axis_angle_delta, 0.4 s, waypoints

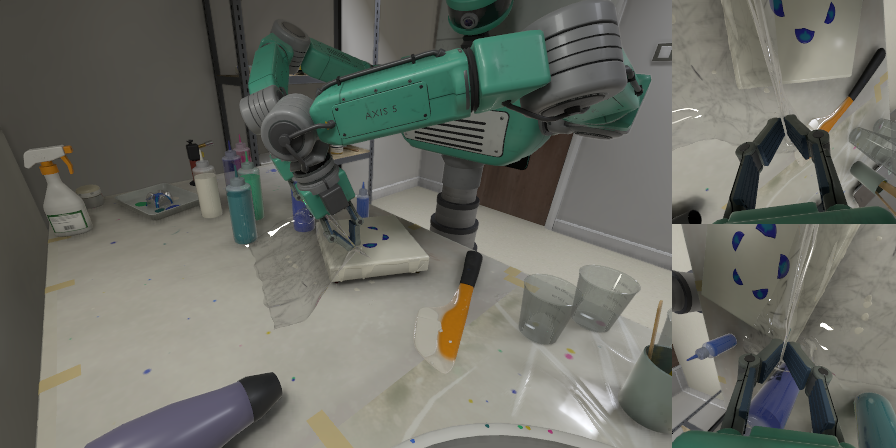R 480 -66 119, -39 11 -91, 88 -24 -40, 3. L 534 125 120, -39 12 -91, -88 25 41, 3. Base. Camera 850 499 397, -54 -71 -45, -79 61 -1

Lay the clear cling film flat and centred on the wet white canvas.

right position: -14.8 3.1 -2.2; rotation: -0.13 -0.35 -0.93 7.8; gripper: 0.0
left position: -12.6 2.4 -2.2; rotation: -0.13 -0.37 -0.92 7.4; gripper: 0.0
base: 0.0 0.0 0.0
